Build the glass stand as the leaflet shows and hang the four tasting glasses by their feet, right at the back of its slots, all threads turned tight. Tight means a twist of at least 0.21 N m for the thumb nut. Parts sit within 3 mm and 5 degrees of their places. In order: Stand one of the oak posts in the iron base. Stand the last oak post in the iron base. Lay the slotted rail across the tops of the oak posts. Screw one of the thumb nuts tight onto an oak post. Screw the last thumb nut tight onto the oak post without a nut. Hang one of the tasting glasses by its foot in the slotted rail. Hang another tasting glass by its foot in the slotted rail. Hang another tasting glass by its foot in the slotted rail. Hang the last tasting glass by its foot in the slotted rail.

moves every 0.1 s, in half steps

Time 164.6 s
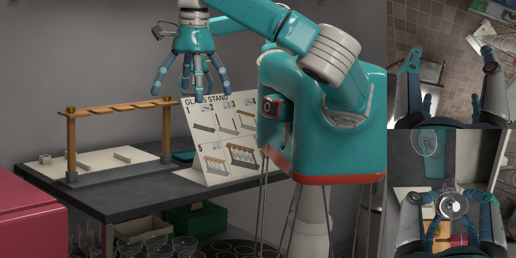C514 R503599805500600500489500401060t500463623i537500623m500537623r463500623e571536825 L498555570500600499482501598126t500573623i573500623m500427623r427500623e560535552

R457476446
R447482447
R441490446
R439494450
R439498450
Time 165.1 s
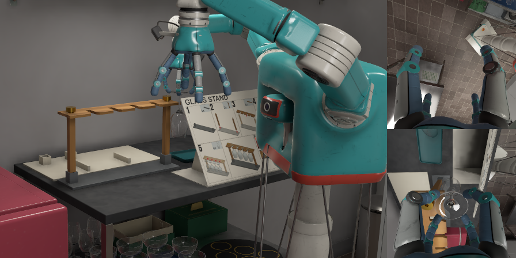C514 R488594789500600499489499401060t500463623i537500623m500537623r463500623e550542826 L498555570500600499482501598126t500573623i573500623m500427623r427500623e560535552

R439500450
R439506450
R441510451502498501500
R441514451
R440516452e427520466
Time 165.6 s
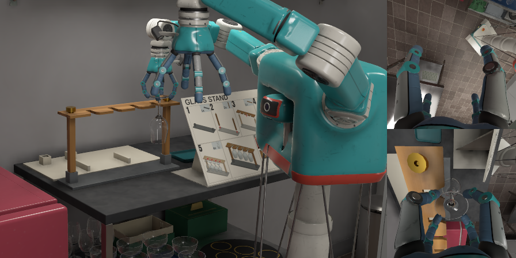C514 R471597776500600500490500401060t500463623i537500623m500537623r463500623e527551821 L498555570500600499482501598126t500573623i573500623m500427623r427500623e560535552

R440514452e432516462
R441506451e434520458
R441502451
R441498451
R439498450
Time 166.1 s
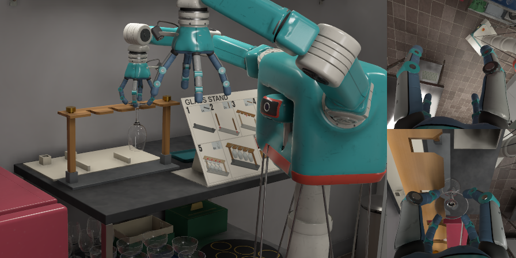C514 R456600764501600500490500401060t500463623i537500623m500537623r463500623e509556809 L498555570500600499482501598126t500573623i573500623m500427623r427500623e560535552

R439496450
R439498450
R440498452
R441498453501500503500
R445496455
